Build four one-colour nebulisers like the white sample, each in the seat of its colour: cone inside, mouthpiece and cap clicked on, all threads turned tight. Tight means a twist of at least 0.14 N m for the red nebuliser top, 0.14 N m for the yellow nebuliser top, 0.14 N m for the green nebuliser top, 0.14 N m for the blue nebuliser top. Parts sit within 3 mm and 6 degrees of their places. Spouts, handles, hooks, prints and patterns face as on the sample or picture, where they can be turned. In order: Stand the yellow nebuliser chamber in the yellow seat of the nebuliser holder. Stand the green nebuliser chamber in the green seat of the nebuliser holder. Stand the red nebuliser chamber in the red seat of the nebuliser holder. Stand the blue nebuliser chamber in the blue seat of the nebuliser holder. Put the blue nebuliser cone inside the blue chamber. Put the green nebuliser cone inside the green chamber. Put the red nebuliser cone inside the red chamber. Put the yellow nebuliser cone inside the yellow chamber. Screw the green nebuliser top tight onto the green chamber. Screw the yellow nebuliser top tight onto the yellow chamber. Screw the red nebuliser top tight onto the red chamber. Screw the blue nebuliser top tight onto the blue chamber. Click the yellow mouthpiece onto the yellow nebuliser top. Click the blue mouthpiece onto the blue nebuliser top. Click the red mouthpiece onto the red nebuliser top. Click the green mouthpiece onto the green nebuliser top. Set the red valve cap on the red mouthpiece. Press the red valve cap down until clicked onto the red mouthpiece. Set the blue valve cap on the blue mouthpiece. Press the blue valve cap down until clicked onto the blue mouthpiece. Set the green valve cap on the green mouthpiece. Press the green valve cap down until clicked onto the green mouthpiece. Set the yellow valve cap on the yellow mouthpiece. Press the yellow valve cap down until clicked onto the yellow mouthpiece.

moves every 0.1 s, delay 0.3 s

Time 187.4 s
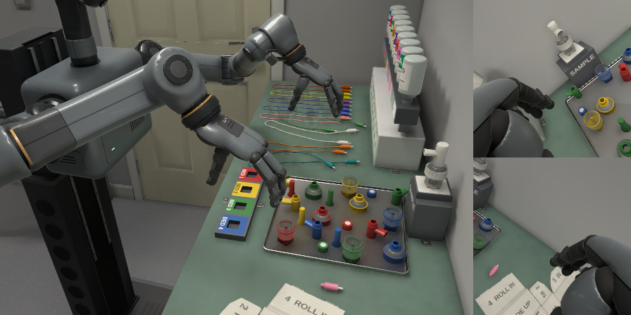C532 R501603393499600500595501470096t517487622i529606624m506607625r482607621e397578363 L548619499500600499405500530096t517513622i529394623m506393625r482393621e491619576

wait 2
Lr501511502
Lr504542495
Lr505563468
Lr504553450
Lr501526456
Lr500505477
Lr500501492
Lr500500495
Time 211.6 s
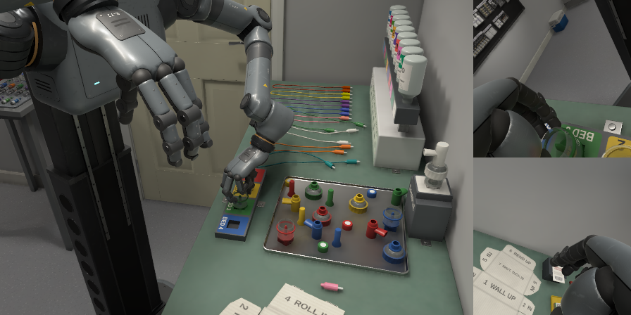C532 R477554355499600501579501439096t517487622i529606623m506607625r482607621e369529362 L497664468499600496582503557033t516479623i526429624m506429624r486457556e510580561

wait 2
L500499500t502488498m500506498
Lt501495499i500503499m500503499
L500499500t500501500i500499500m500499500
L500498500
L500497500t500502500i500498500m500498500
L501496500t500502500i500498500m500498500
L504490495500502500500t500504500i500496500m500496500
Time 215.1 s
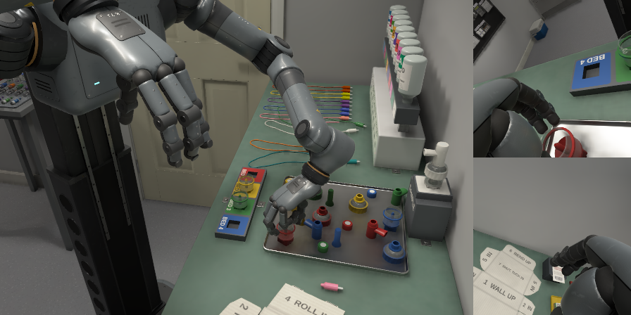C532 R477554355499600501579501439096t517487622i529606624m506607625r482607621e369529362 L524665437500600499592500539044t517483623i526423625m506423625r487460567e521591524

Li500505500m500505500
Lt500501500i500501500m500501500
Lt500494499i500502499m500502499r500500499
Lr500500497
L500498501t500492499i500503500m500503499
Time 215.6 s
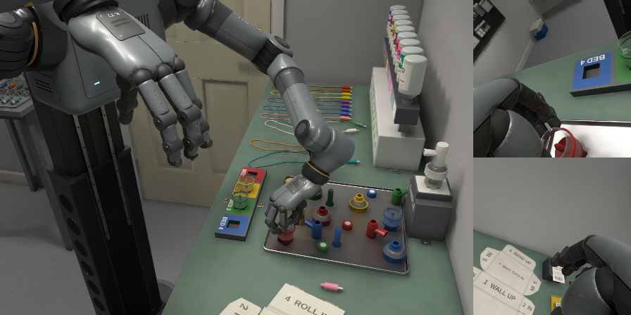C532 R477554355499600501579501439096t517487622i529606624m506607625r482607621e369529362 L524664437500600499592500539036t517481624i526428625m506428625r487460567e521591524

L499494501r500500497
L498485505500498500500i500504500m500504499
L497476512500495500500t501492499i500505499m500505499r500499498
L494473527500493500500t501491499i500506499r500499498
L491474541500491500500t501489498m500506499r500499498e498477551
L489478549500490500500e494471555
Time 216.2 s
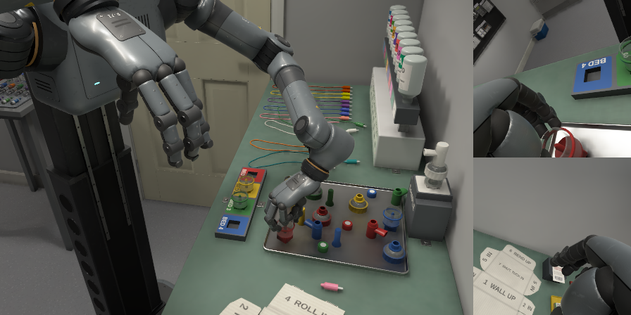C532 R477555355499600501579501439096t517487622i529606624m506607625r482607621e369529362 L524660439500600499591500541034t517479623i526428625m506429624r487459563e522589530

L487483551500491501500t502487497i499507498m500507498r500500498
L487487551501491501500t502486497r500500498
L488490551501491500500
L488493551500491500500t501484497i499508499m500508498r500499498
L488497552500491501500
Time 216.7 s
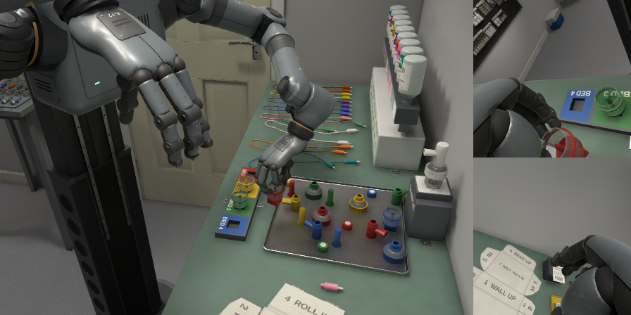C532 R477554355499600501579501439096t517487622i529606624m506607625r482607621e369529362 L518648463501600499583500556032t517479623i526429625m506430625r487458560e516572559

L488502553501490501500
L488508551501490500500
L489519547500491500500
L492528540500491501500
L495529526501493501500
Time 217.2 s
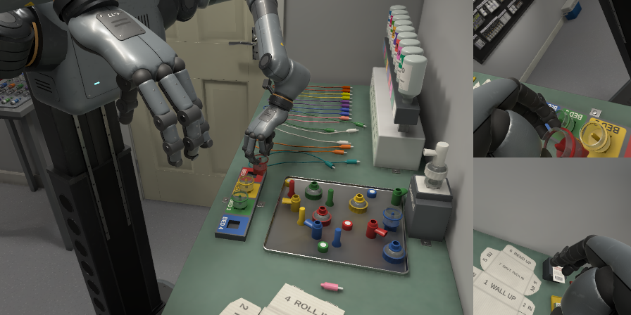C532 R477554355499600501579501439096t517487622i529606624m506607625r482607621e369529362 L510646491501600499571500570032t517478623i526429625m506430625r486457558e507540572

L498525512501495500500t501486497i499507498m500507497r500500499
L499515504t501485497i499508498
Lt501484496m500508497
L500500499
hold
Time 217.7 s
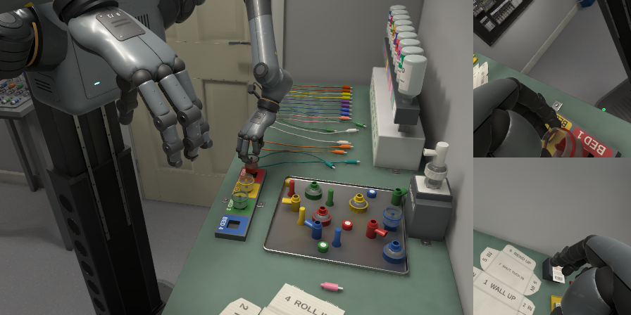C532 R477554355499600501579501439096t517487622i529606624m506607625r482607621e369529362 L506660506500600500561500579032t517478623i526429625m506430625r486457557e505542574

L500500500500499500500
L500501500498498498500
L500502500497497497500
L499503500498497497500
L499505500
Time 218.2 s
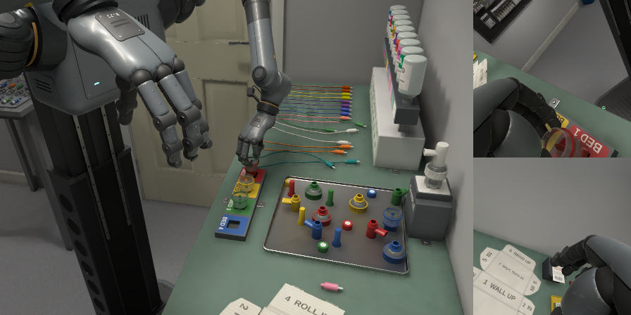C532 R477554355499600501579501439096t517487622i529606624m506607625r482607621e369529362 L506660505501600499560500580032t517478623i526429625m506430625r486457557e505542574

L500506499
L500506499
L500505500
L500505500
Lt501489498i500506499m500505499
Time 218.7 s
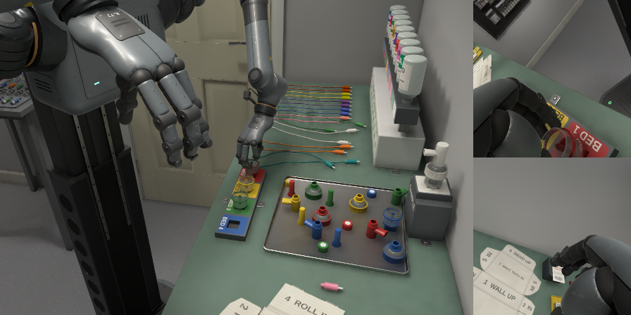C532 R476554355499600501579501439096t517487622i529606624m506607625r482607621e369529362 L506663505505600497558500581032t517478623i526429625m506430625r486457557e504543575

hold
L500500500
hold
hold
hold
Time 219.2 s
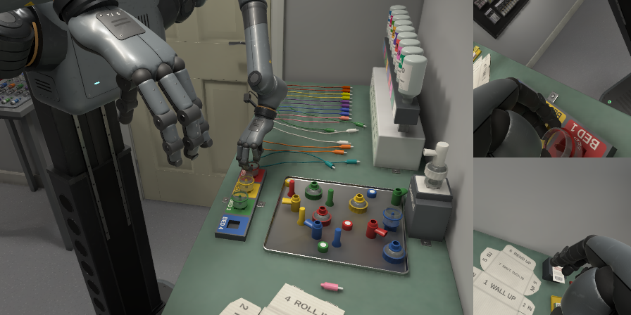C532 R477554355500600501579501439096t517487622i529606624m506607625r482607621e369529362 L506664505505600497558500582032t517479623i526429625m506430625r486457557e504545575

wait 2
L500500500t501494499i500503499m500503499
L500499500t500499500i500501500m500501500
Lt500501500i500499500m500499500
L500498500t500501500i500498500m500498500
L500497500t500502500i500497500m500497500
L500496500500499500500t500503500i500497500m500497500
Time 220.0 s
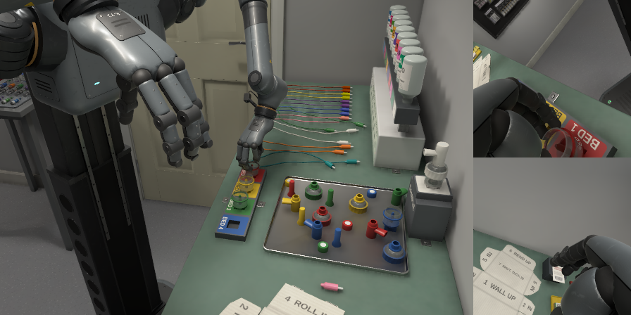C532 R477554355499600501579501439096t517487622i529606624m506607625r482607621e369529362 L506664505505600497558500582035t517480624i526428625m506429625r486457557e504545575

L503492499500493500500t500507500i501493500m500493500r500501504
L508487497500486500500t500504500i501495500r500502506
L518484492500478501500r500502507
L525485489500474501500r500501505
L522490491500479500500r500500504
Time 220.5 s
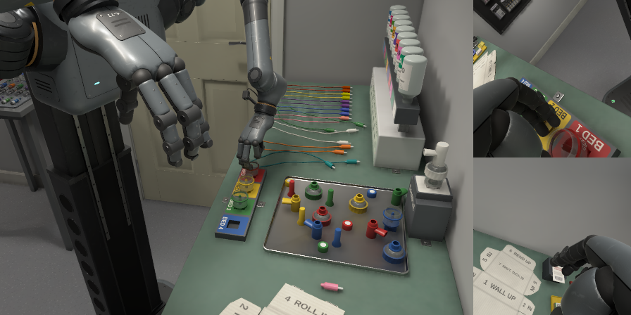C532 R477554355499600501579501439096t517487622i529606624m506607625r482607621e369529362 L508660505505600498549500587047t517486624i526422625m506422625r487459560e505539574

L513495495500488500500
L508497497500492500500r500500502
L508498497500493499500
L507498496499493500500
L507498494499493500500e496504504
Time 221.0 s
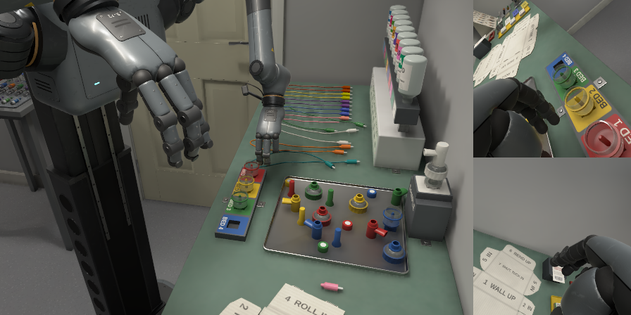C532 R477554355499600501579501439096t517487622i529606624m506607625r482607621e369529362 L517655501504600499518500598048t517486624i526421625m506421625r487460566e506533571

L507497494500493500500e491508509
L504496496500493500500e488510513
L506496497500492499500
L511496495500489500500
L523491489500479500500e468541527
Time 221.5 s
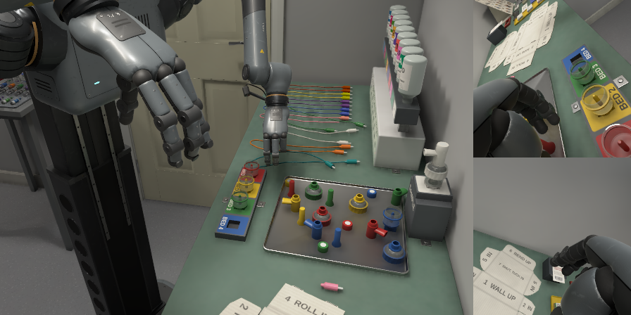C532 R477554355499600501579501439096t517487622i529606624m506607625r482607621e369529362 L521654499504600499506500600048t517486624i526421625m506421625r487460567e504534573

L533488483500469500500e455564530
L537486480499464500500e456578517
L537486478499463500500
L536486477500463500500e478578483
L535486475500464500500e492570470
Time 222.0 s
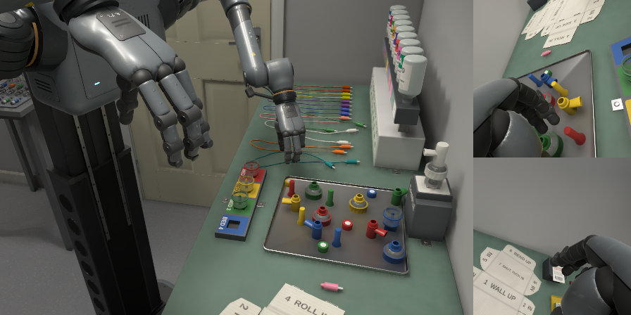C532 R477554355499600501579501439096t517487622i529606623m506607625r482607621e369529362 L535649493503600501461500592048t517486624i526421625m506421625r487460567e485561585

L535487473500464499500
L535487473500464499500
L534487472500464500500
L533487471500464500500
L532487471500464499500
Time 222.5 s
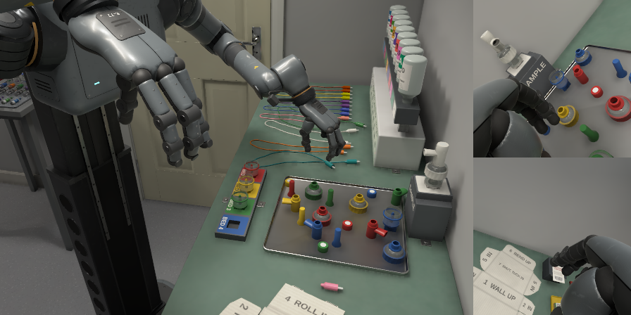C532 R477554355499600501579501439096t517487622i529606624m506607625r482607621e369529362 L555641481501600501411500546048t517486624i526421625m506421625r487460567e483596569

L532486470500464499500
L531486470500463499500e531508433
L530487470500463499500e530499432
L529488470500464499500
L528489470500465499500
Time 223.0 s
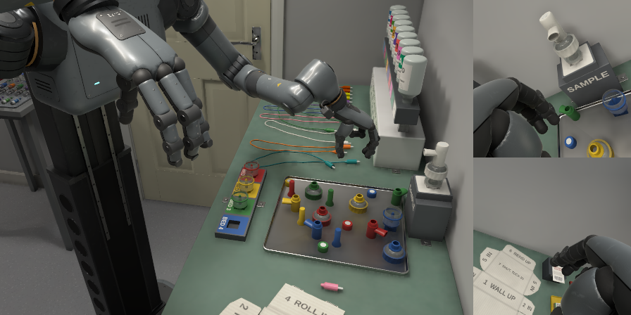C532 R477554355499600500579501439096t517487622i529606624m506607625r482607621e369529362 L573634467500600500403500477048t517486624i526421625m506421625r487460567e500609535

L526491471500468499500
L523491473499471499500
L517494479499477499500
L511498486500485500500
L505500494500493500500
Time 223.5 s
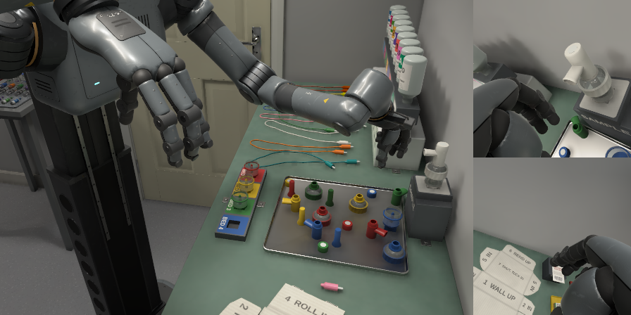C532 R477554355499600500579501439096t517487622i529606624m506607625r482607621e369529362 L586630453500600500432500427048t517486624i526421625m506421625r487460567e511603505

hold
hold
hold
hold
L500502500
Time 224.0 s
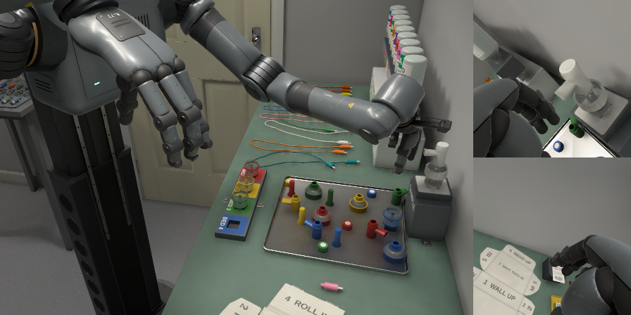C532 R477554355499600501579501439096t517487622i529606623m506607625r482607621e369529362 L591629447500600499447499415048t517486624i526421625m506421625r487460567e514594491

L499513500500498500500
L497526500501497500500
L497537500501496500500
L499544499500495500500
L500544498499496500500
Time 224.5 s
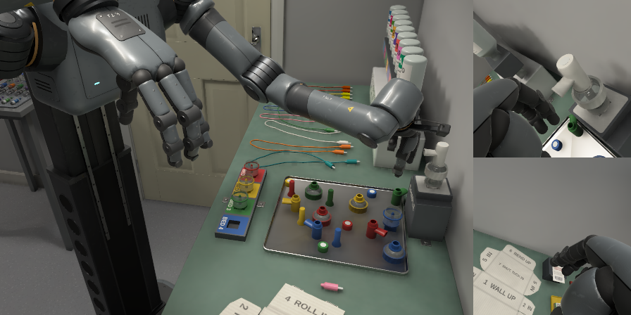C532 R477554355499600501579501439096t517487622i529606623m506607625r482607621e369529362 L590633447500600499449500414048t517486624i526421625m506421625r487460567e514595491

L502541498500498500500
L502532498500499500500
L502521499
L501510500
L500503500
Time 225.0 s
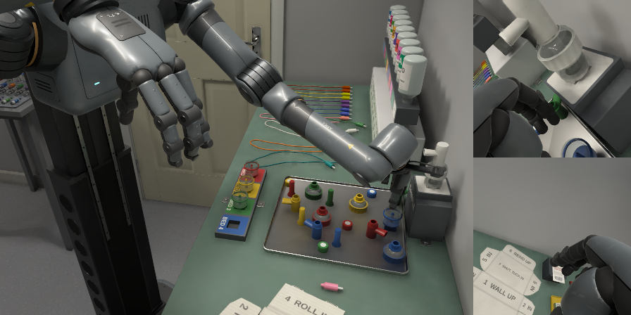C532 R477554355499600501579501439096t517487622i529606623m506607625r482607621e369529362 L590655447499600501454500411048t517486624i526421625m506421625r487460567e511594484

hold
hold
L500507500
L500514500
L500513499
L501508500
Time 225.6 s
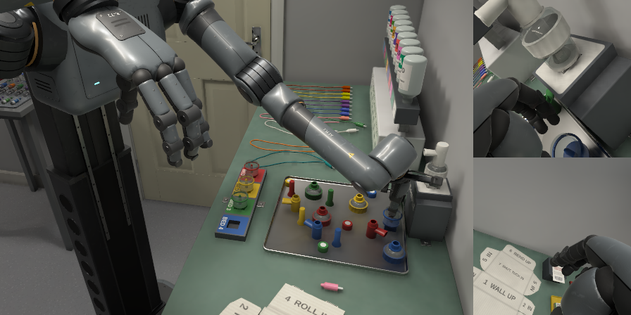C532 R477554355499600501579501439096t517487622i529606624m506607625r482607621e369529362 L590660446500600500454500411048t517486624i526421625m506421625r487460567e511592480

L500504500
hold
hold
hold
Lt500497500i500503500m500504500
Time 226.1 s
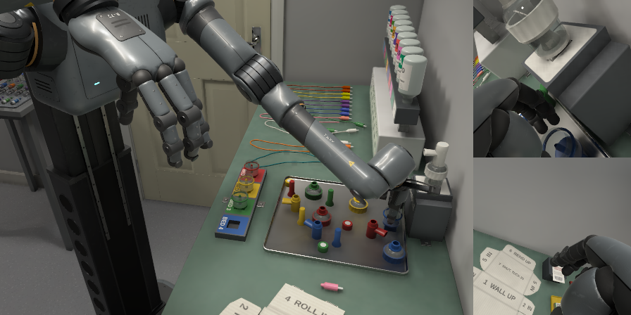C532 R477555355499600501579501439096t517487622i529606623m506607625r482607621e369529362 L590665446499600500454500411048t517486624i526421625m506421625r487460567e510589476

Lt500495500i500505500m500506500
Lt500495500i500505500
Lt500496500i499506500m500506500
Lt500496500i499506500m500506500
Lt500496500i499506500m500506500
Lt501500500i500501500m500501500
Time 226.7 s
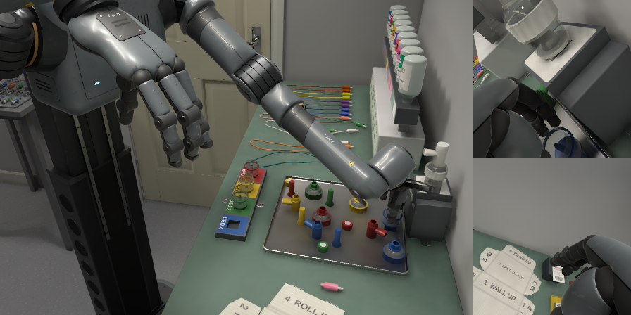C532 R477554355499600501579501439096t517487622i529606624m506607625r482607621e369529362 L590665446500600500454500411040t517482624i526425625m506426625r487460567e510589476

Lt501494499i500503499m500503498r500500499
Lt501487497i500505498m500506497r500500497
Lt501483496i499507498m500508497
Lr500500497
L500497500i499508499m500508498r500500497
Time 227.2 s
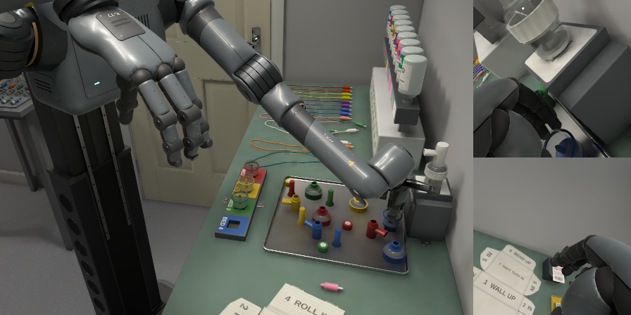C532 R477554355499600501579501439096t517487622i529606624m506607625r482607621e369529362 L590665446500600500454500411035t517481624i526430625m506429625r487460567e510589476

L500494500500501500500r500500497
L500486500500507500500r500500497
L498478500500514500500
L490472502500519500500m500509497r500499497
L481469503500522500500
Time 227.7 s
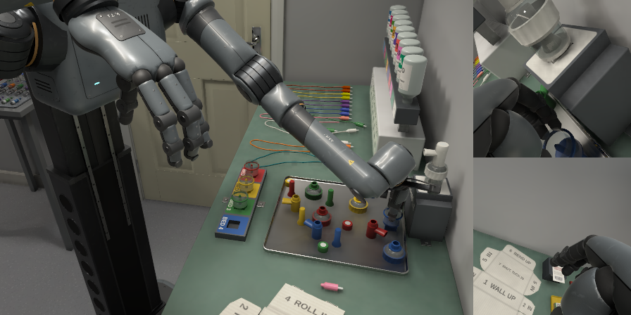C532 R477554355499600501579501439096t517487622i529606624m506607625r482607621e369529362 L590664446500600500454500411032t517479623i526430625m506430625r487460562e510590478

L468473504500526500500e477534541
L453480504500531500500t500485497r500499498e466535544
L444488505500535500500
L440494505501536501500
L439500505501534501500
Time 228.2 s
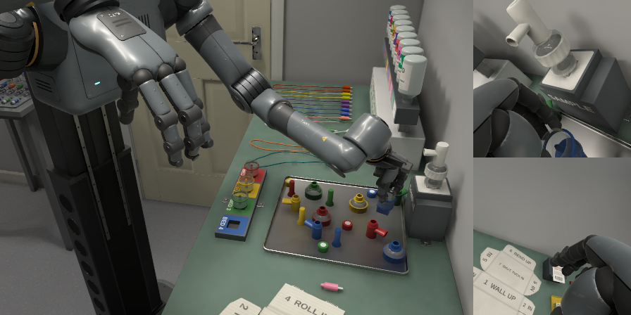C532 R477554355499600501579501439096t517487622i529606624m506607625r482607621e369529362 L580648447500600499421500439032t517479623i526431625m506430625r487459558e500611504

L440504504500531501500
L441507504500528501500e476503545
L440509503500525501500e479499542
L439511503500521501500
L440512504500517501500
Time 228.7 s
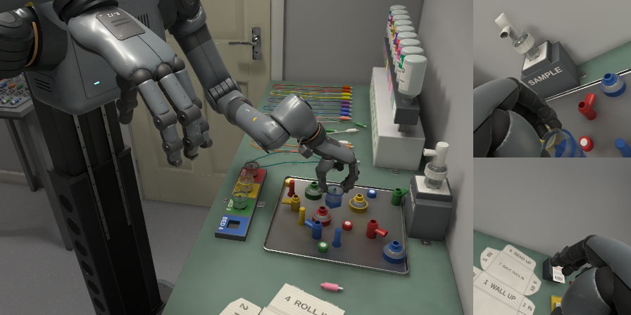C532 R477554355499600501579501439096t517487622i529606624m506607625r482607621e369529362 L551646449501600500400501491032t516479623i526431625m506430625r487458557e485618526

L441513504500514501500
L442514504500512500500e481495523
L445514504500509500500t502485497r500499500e483495519
L450514504500506501500e483496514
L459513503500504501500
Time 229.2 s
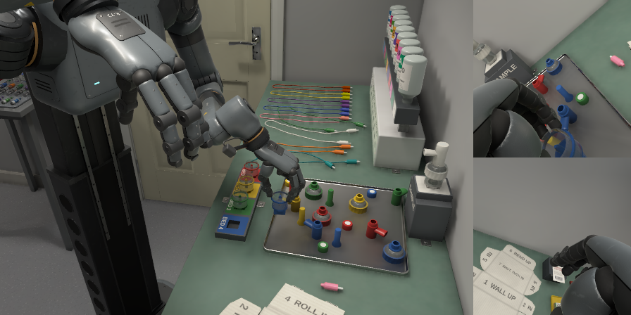C532 R477554355499600501579501439096t517487622i529606624m506607625r482607621e369529362 L519652450501600500404501528032t516479623i526431625m506430625r487458557e472617544

L470512502500503501500
L481509501
hold
hold
hold
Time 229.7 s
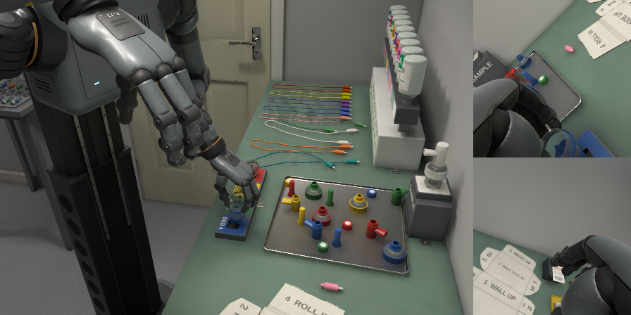C532 R476554355499600501579501439096t517487622i529606623m506607625r482607621e369529362 L493659450501600500408501539032t516479623i526431625m506430625r486457556e463615551

hold
hold
hold
L500502500500500498500
L501504500499500497500
L501504500
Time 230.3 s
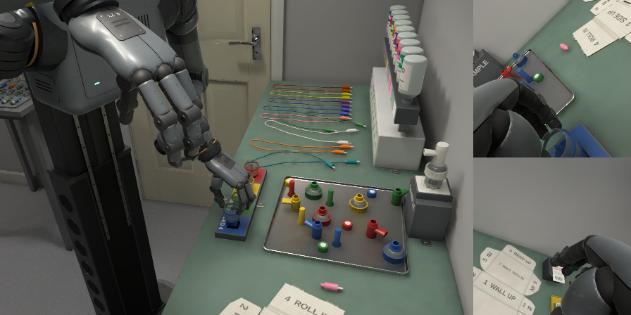C532 R477554355499600501579501439096t517487622i529606624m506607625r482607621e369529362 L493660450500600500408501539032t516479623i526431625m506430625r486457556e463615551

L500505500
L500506500
L500506500
L500505500
L500505500
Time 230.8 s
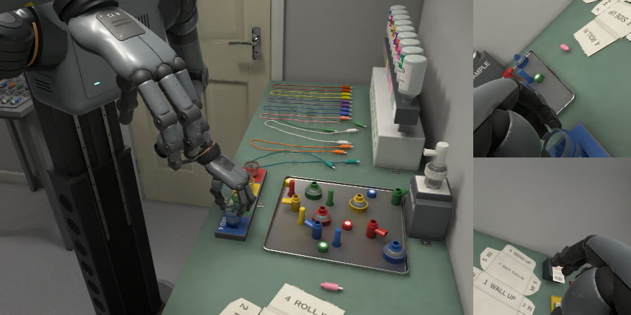C532 R477554355499600501579501439096t517487622i529606623m506607625r482607621e369529362 L493662450503600499408503539032t516479623i526431625m506430625r486457556e463615551

hold
hold
L500500500
hold
hold
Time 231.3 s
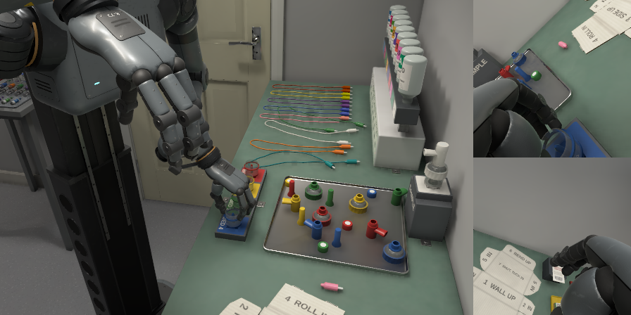C532 R477554355499600501579501439096t517487622i529606623m506607625r482607621e369529362 L493664450503600499408503539032t516479623i526431625m506430625r486457556e463615551

hold
Lt503485497
hold
Lt501491499i500504499m500505499
L500499500t499499500i500501500m500501500
Lt499501500i500499500m500499500
L500499500t499501500i500498500m500498500
L500498500t500501500i500497500m500497500
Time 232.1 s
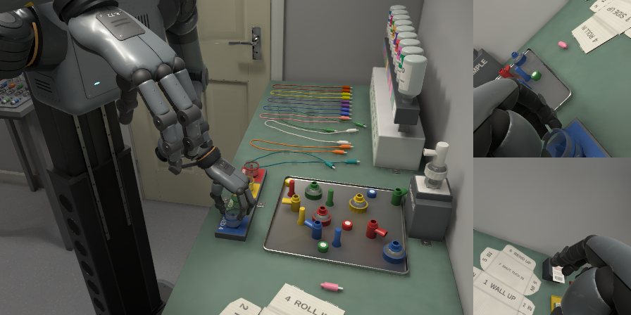C532 R477554355499600501579501439096t517487622i529606623m506607625r482607621e369529362 L493664450503600499408503539032t517480623i526431625m506430625r486457556e463615551

L500497501t500502500i500497500m500497500
L501492500t500505500i501493500m500494500r500501503
L504482499t500504500r500501505
L514479496500499500500t500501500r500501505
L532486490i500499500r500501505
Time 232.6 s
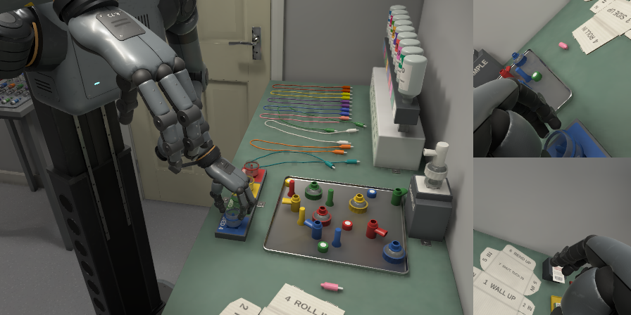C532 R477554355499600501579501439096t517487622i529606624m506607625r482607621e369529362 L493663450503600499408503539038t516482624i526428625m506427625r486457556e462615551

L546494486r500501505
L550498485501500501500r500501504e527504481
L551500485r500501503e528503480
L551501485e527501480
L550502485499499500500e526500480
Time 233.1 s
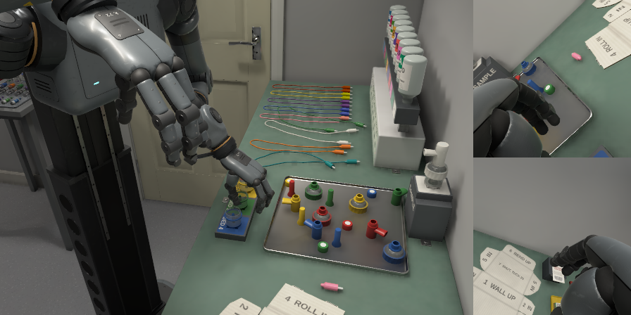C532 R476554355500600501579501439096t517487622i529606624m506607625r482607621e369529362 L508656446503600499408503539045t516484623i526422625m506422625r487459565e471617545

L549503485e526498479
L549504485500500500500
L550504485500500501500
L545506487
L534507490
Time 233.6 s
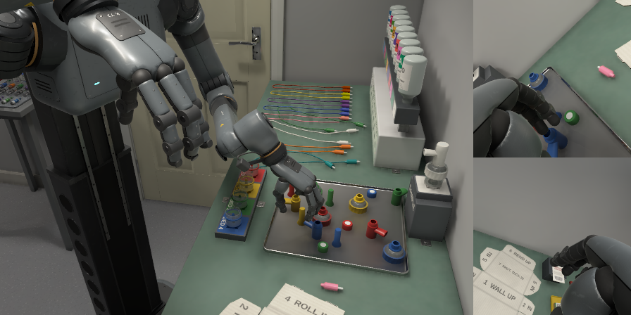C532 R476554355500600501579501439096t517487622i529606624m506607625r482607621e369529362 L536657439501600500408501538045t516484624i526422625m506422625r487460567e486616534

L521506494
L509502498
hold
hold
hold
